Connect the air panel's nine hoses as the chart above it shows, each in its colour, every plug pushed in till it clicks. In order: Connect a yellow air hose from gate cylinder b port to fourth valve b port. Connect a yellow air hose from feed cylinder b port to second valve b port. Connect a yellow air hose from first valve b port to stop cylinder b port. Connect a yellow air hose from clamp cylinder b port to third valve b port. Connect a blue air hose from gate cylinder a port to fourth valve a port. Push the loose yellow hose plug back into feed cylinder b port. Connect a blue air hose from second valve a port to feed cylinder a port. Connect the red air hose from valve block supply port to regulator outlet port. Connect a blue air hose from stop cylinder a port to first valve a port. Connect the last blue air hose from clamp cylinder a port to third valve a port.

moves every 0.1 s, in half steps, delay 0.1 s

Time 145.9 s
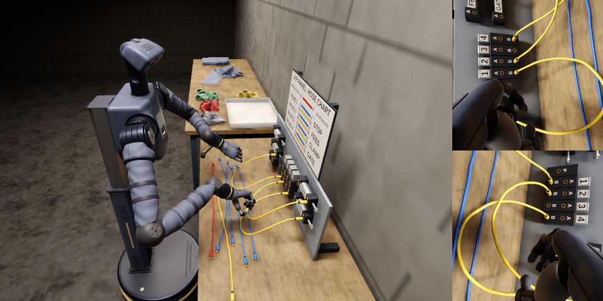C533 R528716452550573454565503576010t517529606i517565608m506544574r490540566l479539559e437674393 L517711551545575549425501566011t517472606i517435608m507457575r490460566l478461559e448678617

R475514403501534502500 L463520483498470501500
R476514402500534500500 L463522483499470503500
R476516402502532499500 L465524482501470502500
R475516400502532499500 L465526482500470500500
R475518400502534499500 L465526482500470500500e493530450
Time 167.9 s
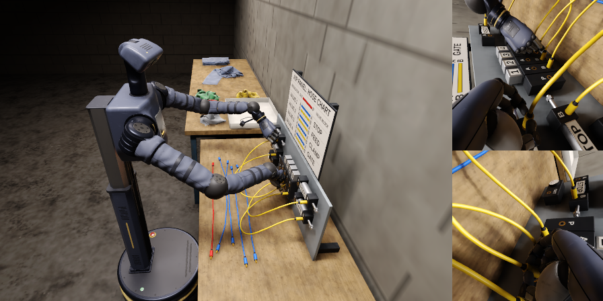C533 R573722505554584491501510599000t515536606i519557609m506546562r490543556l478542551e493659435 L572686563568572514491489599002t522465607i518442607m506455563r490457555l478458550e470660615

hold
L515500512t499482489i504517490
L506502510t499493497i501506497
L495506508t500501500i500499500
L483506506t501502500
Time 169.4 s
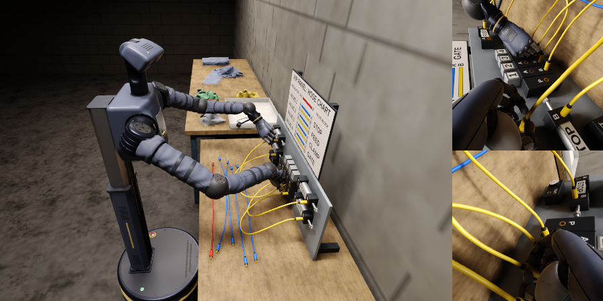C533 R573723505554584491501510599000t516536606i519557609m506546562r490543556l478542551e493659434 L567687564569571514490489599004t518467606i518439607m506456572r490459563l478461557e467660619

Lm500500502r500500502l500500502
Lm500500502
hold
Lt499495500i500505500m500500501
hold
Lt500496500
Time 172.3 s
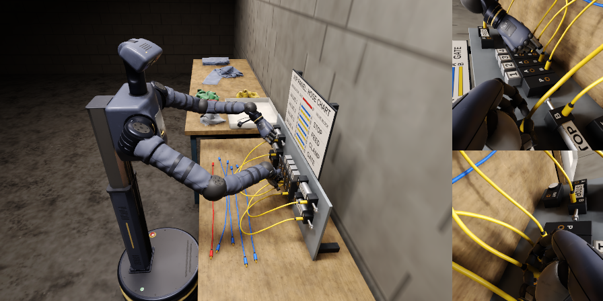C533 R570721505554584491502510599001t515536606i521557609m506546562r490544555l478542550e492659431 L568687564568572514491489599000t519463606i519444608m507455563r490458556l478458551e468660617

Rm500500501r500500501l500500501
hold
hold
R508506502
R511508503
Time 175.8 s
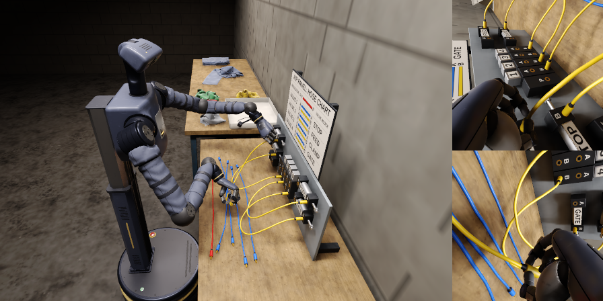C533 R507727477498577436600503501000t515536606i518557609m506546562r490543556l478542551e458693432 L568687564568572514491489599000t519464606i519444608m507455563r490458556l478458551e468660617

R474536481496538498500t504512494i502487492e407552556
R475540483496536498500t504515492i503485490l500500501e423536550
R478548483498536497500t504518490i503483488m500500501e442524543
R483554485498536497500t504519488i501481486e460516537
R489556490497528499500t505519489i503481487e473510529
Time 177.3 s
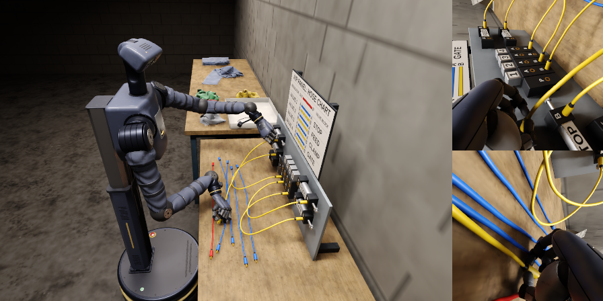C533 R496747470472577443589499455001t515535606i519557609m506546563r489543555l478542550e437703447 L568687564568572514491489599000t519464606i519444608m507455563r490458556l478458551e468660617

Rt502496500i499506498m500498508r500498508l501498507
Rt502493502i499507499m500500507r500498508l501498507
Rt501493502i499507500m500500504r500500506
Rt500496500i499506501m500500502r500500502l500499502
Rm500500502r500500502l500500501
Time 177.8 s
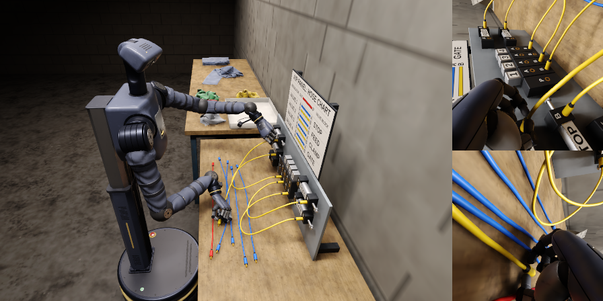C533 R496748470472577443590499456010t517529607i518564607m506544571r490540565l479539559e437703447 L568687564568572514491489599000t519464606i519444608m507455563r490458556l478458551e468660617

Ri499503501
R506492501m500500502
R506480501t501500500i500501500
R507468500t500501500i500498500
R507460500e494502509
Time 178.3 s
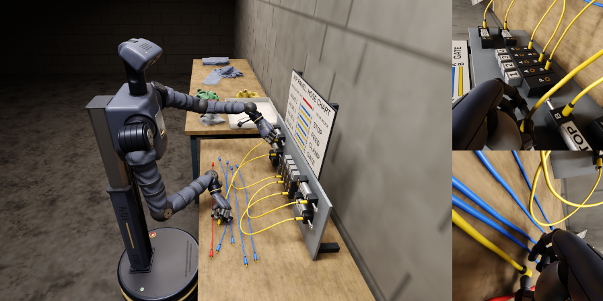C533 R496744470472577443590500456013t518528606i517568608m506544574r490540566l478539559e437703447 L569687564568572514491489599000t519464606i519444608m507455563r490458556l478458551e468660617

R506462501i500497500e481506519
R504470502e479506523
R507482500e488502515
hold
hold
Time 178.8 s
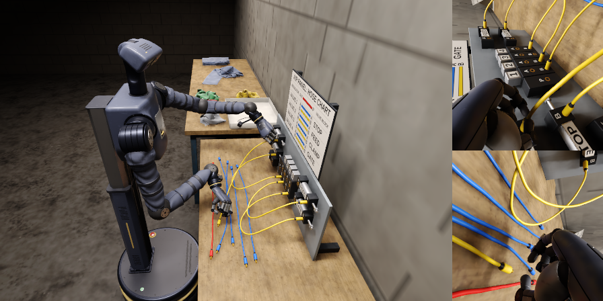C533 R496736470472577443590500456010t517529606i517565608m506544574r490540566l478539559e433704450 L569687564568572514491489599000t519464606i519444608m507455563r490458556l478458551e468660617

hold
R507502503
hold
R506510501498494501500
R503530498497480502500
R500546496494470501500
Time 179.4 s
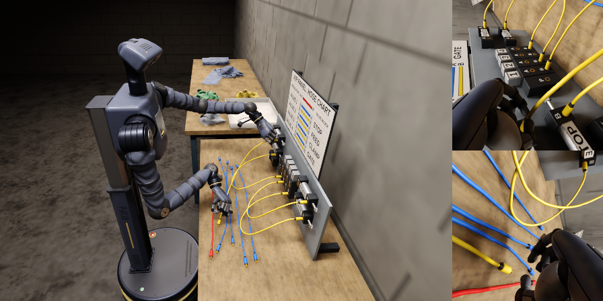C533 R496737470474577441591499459010t517529606i517565608m506544574r490540566l478539559e432704448 L569687564568572514491489599000t519464606i519444608m507455563r490458556l478458551e468660617

R501550497494466501500
R503548501495468503500
R504540500497476502500
R504530500498486501500
hold
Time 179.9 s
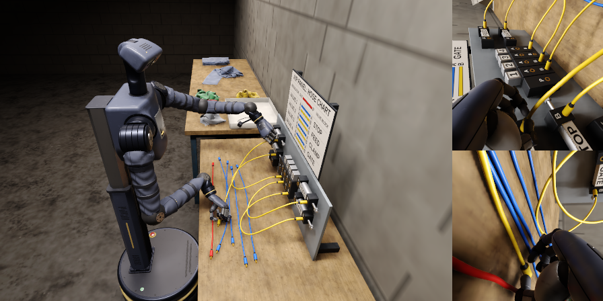C533 R495748469490573433599499484010t517529606i517565608m506544574r490540566l478539559e429703441 L569687564568572514491489599000t519464606i519444608m507455563r490458556l478458551e468660617

hold
R506512501
Rt501500501
Rt501504500i500495500
hold
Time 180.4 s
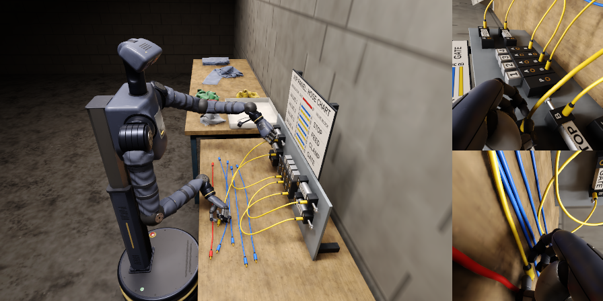C533 R496748469491573433599498484010t516529606i517565608m506544574r490540566l478539559e429703441 L569687564568572514491489599000t519464606i519444608m507455563r490458556l478458551e468660617

Rt501504500
Ri501495500
Rt502503500i501495500
Ri501494500
Rt501498500
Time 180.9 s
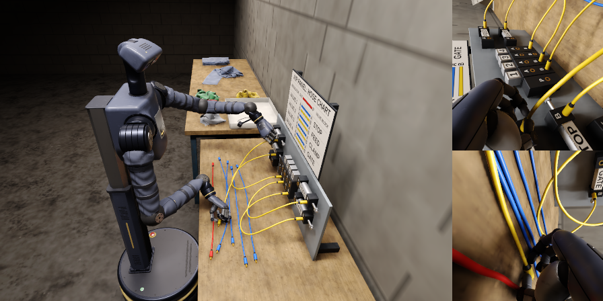C533 R496748469491574433599498485006t516532607i518563608m506544574r490540566l478539559e429703441 L569687564568572514491489599000t519464606i519444608m507455563r490458556l478458551e468660617

Ri501494499
Ri501494499
Ri501494499
hold
Ri501494499
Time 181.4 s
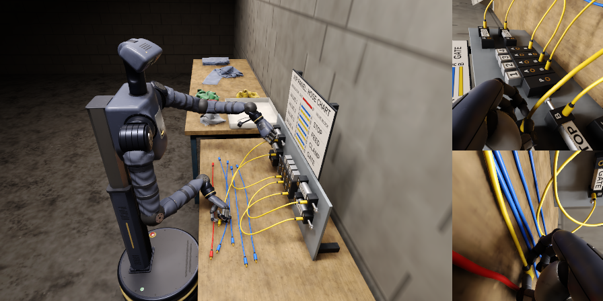C533 R496748469492574433599497485007t516530606i518561609m506544574r490540566l478539559e429703441 L569687564568572514491489599000t519464606i519444608m507455563r490458556l478458551e468660617

Ri501494499
hold
Rt501500500i500498499
Rt502510496i502490494m500500499r500500498l501500499
Rt503518491i504482489m500500497r500500497l501500497
Rt504523487i505478485r500500497
Ri505479486m500500497r500500497
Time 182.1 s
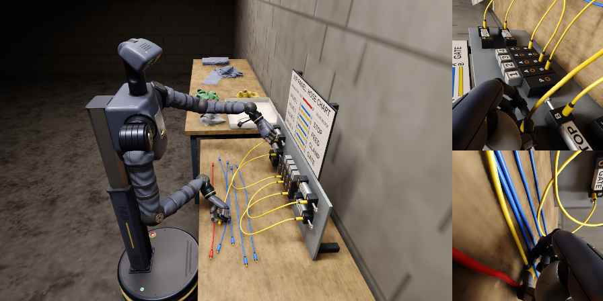C533 R496748469491574433599498485002t516534605i518559607m507544571r490540564l479539557e429703441 L569687564568572514491489599000t519464606i519444608m507455563r490458556l478458551e468660617

Rm500500497r500500497l501500498
R501508502i505478486m500500497l501501498
R503500501t504520487m500500497r500500497l501501498
R503488501t504520487i505477485m500500497l500500498
R503474505t503521486i505476484m500500497r500501497l500500498
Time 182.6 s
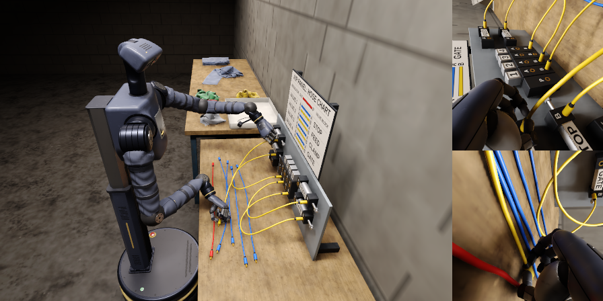C533 R496746469491574433599499485002t518534607i518559608m507544567r490540560l479540554e429703441 L569687564568572514491489599000t519464606i519444607m507455563r490458556l478458551e468660617

R507466507t503520487i505478486m500500497l500500498
R509478506t501516490i503482489m500500497r500501497l500501498
R507494503t501512493i503486492m500500497l500501498
Rt500511494i502488493m500501498r500501498
Rt501511493l500501499
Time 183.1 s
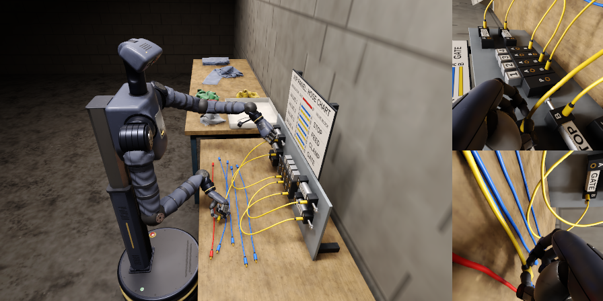C533 R496741470490573433599499485002t518534607i518557609m507544562r490541556l478541551e429703441 L569687564568572514491489599000t519464606i519444607m507455563r490458556l478458551e468660617

Rr499502499
hold
hold
R506502501
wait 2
R506506501
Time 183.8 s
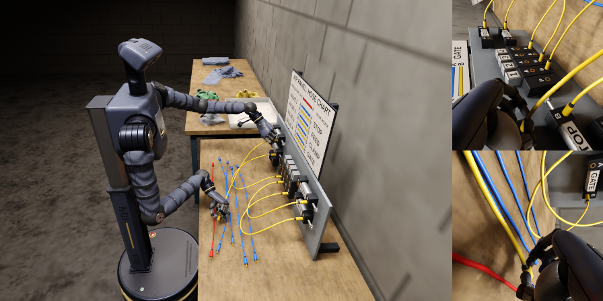C533 R495741470490573433599499485003t518533607i518557609m507545562r490543555l478542550e429703441 L569687564568572514491489599000t519464606i519444607m507455563r490458556l478458551e468660617

R507518500
R509532499e502500496
R508534497
R506528499
R506518501
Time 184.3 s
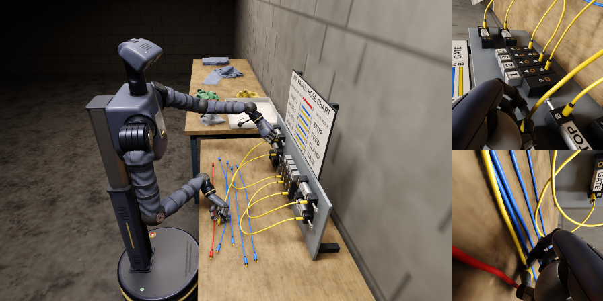C533 R496747469490573433599499485003t518533607i518557609m507545562r490543555l478542550e429703441 L569687564568572514491489599000t519464606i519444607m507455563r490458556l478458551e468660617

hold
Rt501515492i503485491
Rt502517490i504483489
Rt502518490m500500501
Rt501513493i502488492m500499503r500499502l500499501
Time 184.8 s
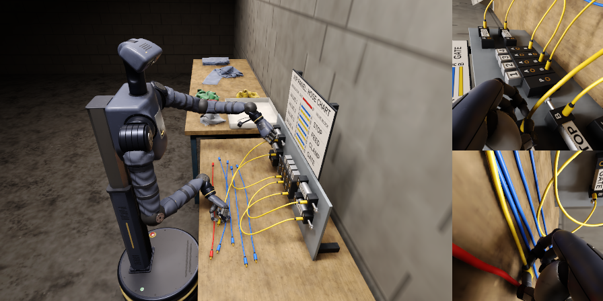C533 R496747469491573433599499485003t517533607i518557609m507545562r490543555l478542550e429703441 L569687564568572514491489599000t519464606i519444607m507455563r490458556l478458551e468660617

Rt501503499i501499497m500498507r500499504l501499503
Rt500496501i499506499m500499507r500498508l501498507
Rt500495501i499508499m500500506r500499505l501499505
Rt500494501i499508500l500499503
Rt501495500i500506500m500500502r500500502l500500502
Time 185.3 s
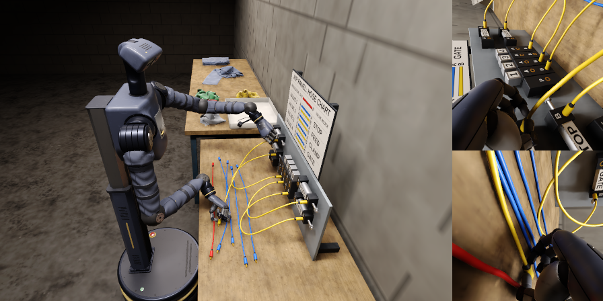C533 R496748470490573433599499485009t517530607i518565608m507544571r490541562l479540557e429703441 L569687564568572514491489599000t519464606i519444607m507455563r490458556l478458551e468660617

R504506500i500502500m500500503
Ri500499500r500500502
R502506499r500500502l500500502
R499506498t502498501i500498501
R499508498i500499500
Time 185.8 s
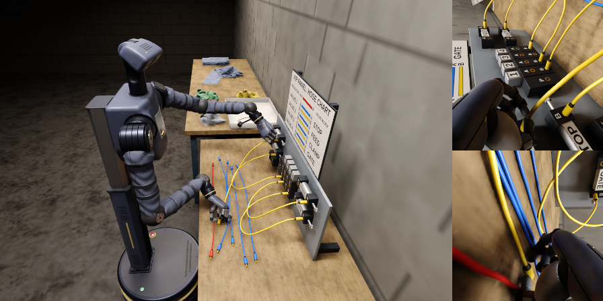C533 R496748469490573433599499485011t517529606i517566608m507543574r490541565l478539559e429703441 L569687564568572514491489599000t519464606i519444607m507455563r490458556l478458551e468660617

R502512499l501500500
hold
hold
Rt502500501i500498500
Rt501503501i500495500
Rt501504501
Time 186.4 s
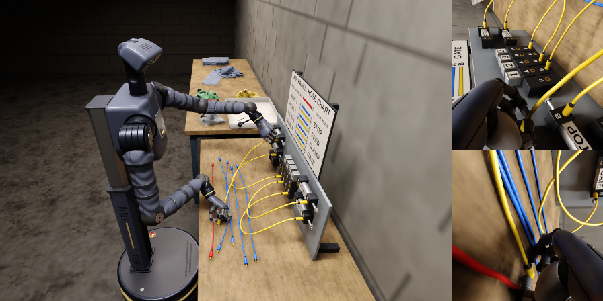C533 R495748469490574433599499485010t517529606i517565607m507543574r490541566l479539559e429703441 L569687564568572514491489599000t519464606i519444607m507455563r490458556l478458551e468660617

hold
Rt501504500i500495500
hold
Rt501504500
Ri501496501
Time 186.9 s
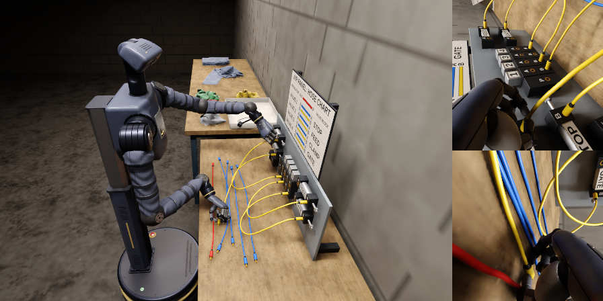C533 R495748469491574433599499485005t516532607i518560607m507543574r490541566l479539559e429703441 L569687564568572514491489599000t519464606i519444607m507455563r490458556l478458551e468660617

Rt502504500i501496501
Rt502499500i500498501
Rt502507496i501493497m500500499r500500499l500500499
Rt503516491i503485492m500500497r500500497l500500497
Rt505524485i505479486
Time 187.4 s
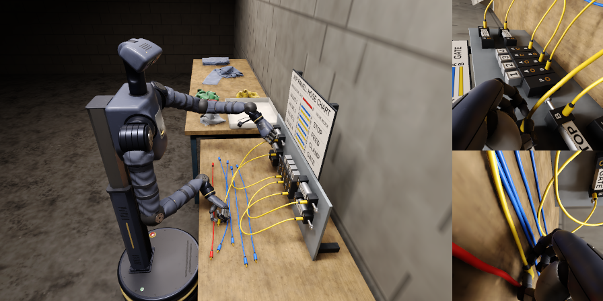C533 R495748469491574433599498485002t516533606i518558607m507544573r490541565l479539559e429703441 L569687564568572514491489599000t519464606i519444607m507455563r490458556l478458551e468660617

Rm500500497r500500497
R502508499m500500497r500500497l501501498
R502502499t504523485m500500497l501501498
R503492501m500500497r500500497l501501498
R507476503m500500497l500500498e495500503
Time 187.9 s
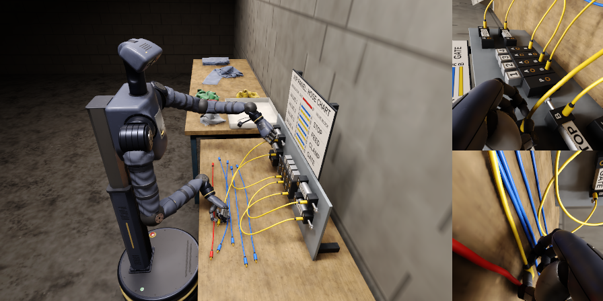C533 R495747469490574433599499485002t517534607i518558608m507544568r490541561l479540555e429703441 L569687564568572514491489599000t519464606i519444607m507455563r490458556l478458551e468660617

R507464507t503519489i504482489m500500497r500501497l500500498e488502515
R507474507t503514492i503486492m500500497l500500498e488504515
Rt502512494i502489494m500500497r500501497l500501498
R507500500t502512493m500501498l500501498
R506502501r500501498
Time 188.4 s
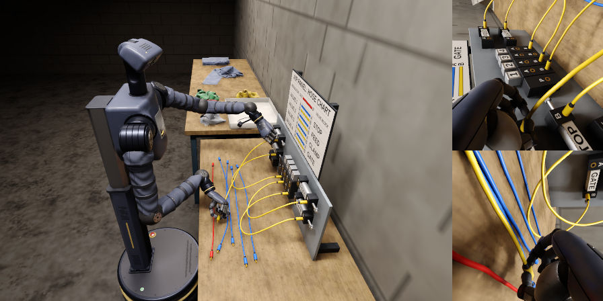C533 R495741470490573433599499485002t517534607i518558608m507544564r490542557l478541552e427704443 L569687564568572514491489599000t519464606i519444607m507455563r490458556l478458551e468660617

hold
hold
R513470506
R522434510
R530412514
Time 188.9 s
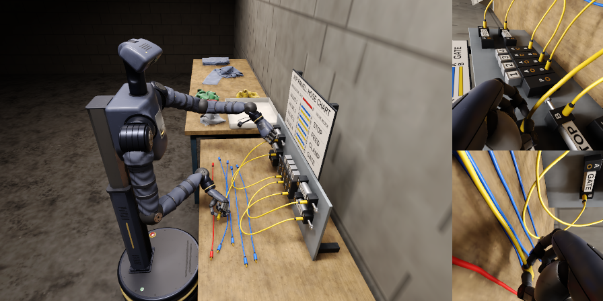C533 R497734471491573433599499485002t517534607i518558608m507545563r490542556l478542551e429704444 L569687564568572514491489599000t519464606i519444607m507455563r490458556l478458551e468660617

R537406517497500502500r500501500
R543404523489498505500
R549408526483496506500e555494562
R550422528475490506500e544492562
R547436527471482506500t502513493i503488493e539490544
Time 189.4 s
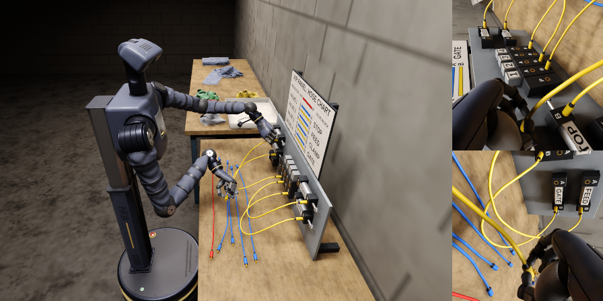C533 R506709476491565425599501489002t517534607i518558608m507545563r490543556l478542551e442702456 L569687564568572514491489599000t519464606i519444607m507455563r490458556l478458551e468660617

R546446525473474505500t502515491i503486491e527492532
R546454525475472506500t501511494i501489494m500501499e510496531
R547458527479470504500t502512494i499488493e504496526
R550464528482466502500t504515492i502486491e514494508
R549470526487464501500t504517490i503484489
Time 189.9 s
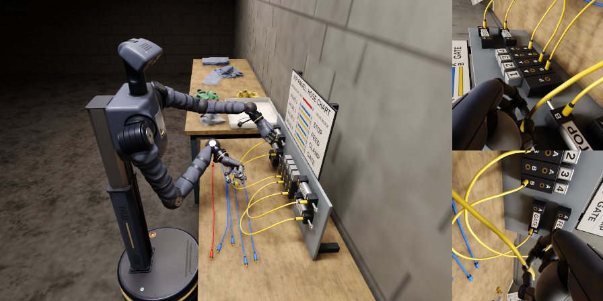C533 R518695483511547413599504515002t516534607i520558609m507546562r490543556l478542551e447701463 L569687564568572514491489599000t519464606i519444607m507455563r490458556l478458551e468660617

R548476524489464502500t504519488i503482487m500500501
R550480523494462501500t503522486i504480486e534490467
R549486526497462502500t503524484i505479484e532490464
R548490524498462501500
R547496522499462503500
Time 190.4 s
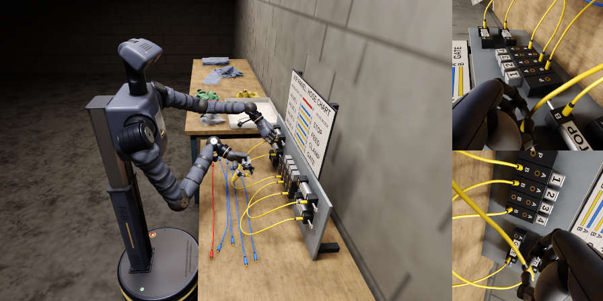C533 R530688489540542419588506547003t517534607i519558608m507546563r490543556l478542551e454698456 L569687564568572514491489599000t519464606i519444607m507455563r490458556l478458551e468660617

R548500520499462503500
R548504520499462503500e526486451
R548508520499462503500e528482447
R548512520499462503500
R547518518499462503500
